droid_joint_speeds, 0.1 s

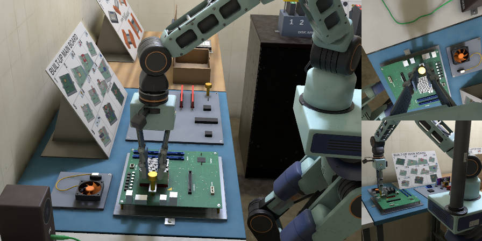R joints -58 41 -34 92 27 54 104, 474 307 99, 1 1 -100, 100 2 1, 22. Torso joints 337. Base. Camera 345 1208 727, 7 -88 -48, -100 -9 3

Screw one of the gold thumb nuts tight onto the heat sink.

[0.00, -0.02, 0.00, 0.02, -0.01, -0.01, -0.01, 0.76, 0.000, 0.000, 0.000, 0.00]
